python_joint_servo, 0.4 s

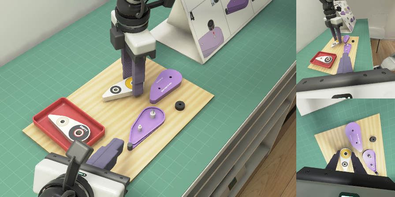R joints 107 43 -115 84 -76 79 -3, 529 -278 28, 0 0 -100, -65 76 0, 45. L joints 79 36 -84 89 -48 49 -62, 490 -44 96, -7 -87 -49, -100 7 0, 0. Torso joints 302. Base. Camera 346 326 652, 16 -66 -73, -97 -26 3
right.servo_j([1.873, 0.752, -2.003, 1.467, -1.327, 1.375, -0.059])
right.gripper.move(0.045)
left.servo_j([1.381, 0.625, -1.465, 1.549, -0.844, 0.855, -1.082])
left.gripper.move(0.000)
torso.move(0.302)
base.move(0.000, 0.000, 0.000)

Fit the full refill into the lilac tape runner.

right.servo_j([1.926, 0.757, -1.976, 1.498, -1.304, 1.434, -0.067])
right.gripper.move(0.035)
